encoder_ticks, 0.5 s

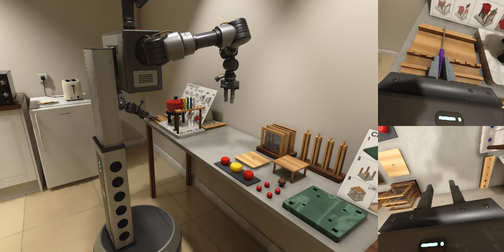R joints 104 20 -118 91 -67 13 -21, 563 -184 272, 0 -1 -100, -3 100 -1, 40. L joints 19 65 -108 94 64 -19 -111, 365 483 29, 87 -2 -49, -2 -100 0, 12. Torso joints 876. Base. Camera -373 -1180 587, 52 79 -33, 84 -55 0
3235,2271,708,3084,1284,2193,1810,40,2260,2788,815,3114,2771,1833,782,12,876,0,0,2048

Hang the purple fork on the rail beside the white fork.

3235,2272,707,3083,1284,2193,1810,40,2335,2920,835,3349,2661,1750,710,0,876,0,0,2048
